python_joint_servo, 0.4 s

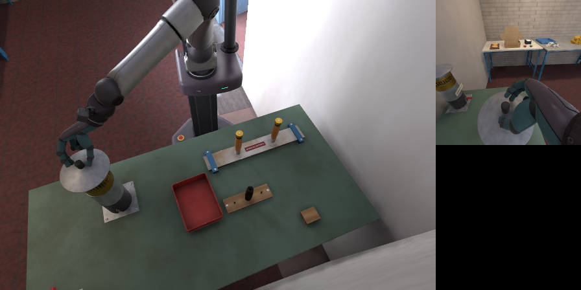R joints -1 33 -55 93 17 17 64, 521 -426 345, 58 -15 -80, -21 -98 3, 42, tips 15 18 124, 24 75 125, 6 75 126, -10 40 66, -22 39 59. Torso joints 675. Base. Camera 926 -69 987, -51 8 -86, 18 98 -2
arm.servo_j([-0.011, 0.572, -0.955, 1.629, 0.299, 0.302, 1.108])
arm.gripper.move(0.042)
arm.move_thumb(0.015, 0.018, 0.124)
arm.move_index(0.024, 0.075, 0.125)
arm.move_middle(0.006, 0.075, 0.126)
arm.move_ring(-0.010, 0.040, 0.066)
arm.move_little(-0.022, 0.039, 0.059)
torso.move(0.675)
base.move(0.000, 0.000, 0.000)

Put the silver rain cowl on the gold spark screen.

arm.servo_j([-0.077, 0.483, -1.031, 1.663, 0.252, 0.347, 1.097])
